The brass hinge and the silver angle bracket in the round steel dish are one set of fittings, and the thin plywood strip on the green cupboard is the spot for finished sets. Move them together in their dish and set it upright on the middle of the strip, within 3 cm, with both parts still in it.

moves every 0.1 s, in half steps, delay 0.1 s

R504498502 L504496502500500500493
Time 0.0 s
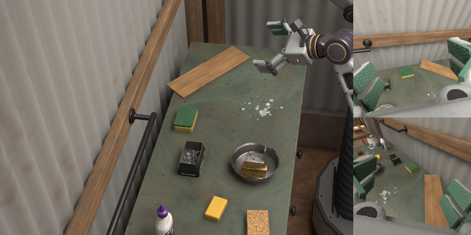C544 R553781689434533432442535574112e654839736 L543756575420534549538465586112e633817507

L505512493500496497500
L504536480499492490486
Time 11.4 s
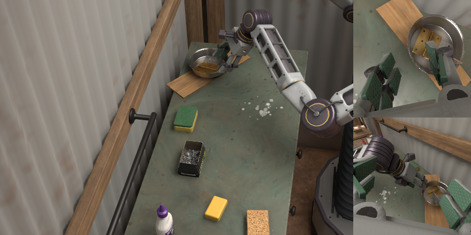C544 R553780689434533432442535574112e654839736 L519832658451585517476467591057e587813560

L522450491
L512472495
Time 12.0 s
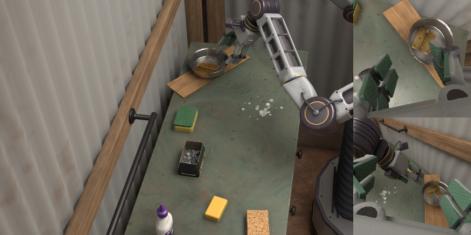C544 R553781689434533432442535574112e654839736 L524822656451586517475468592067e585810559

hold
L503500497
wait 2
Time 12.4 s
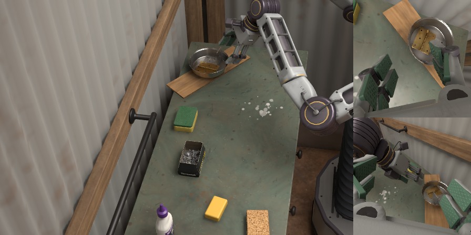C544 R553781689434533432442535574112e654839736 L524822656451586517475468592067e585810559

hold
hold
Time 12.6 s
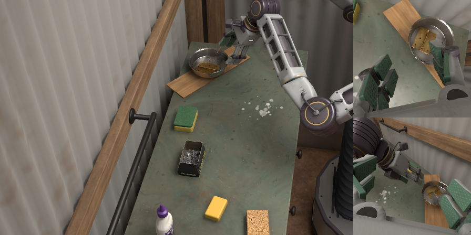C544 R553781689434533432442535574112e654839736 L524822656451586517475468592067e585810559

hold
hold
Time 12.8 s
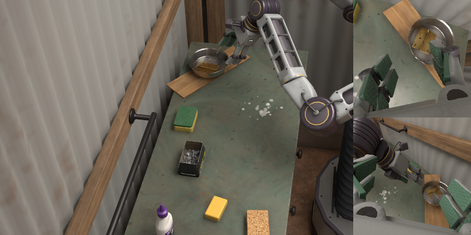C544 R553781689434533432442535574112e654839736 L524822656451586517475468592067e585810559

hold
hold
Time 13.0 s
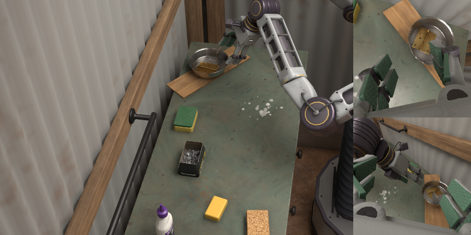C544 R553781689434533432442535574112e654839736 L524822656451586517475468592067e585810559

hold
hold
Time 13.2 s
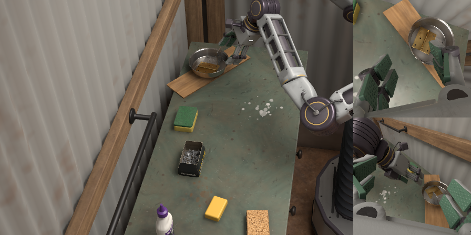C544 R553781689434533432442535574112e654839736 L524822656451586517475468592067e585810559

done
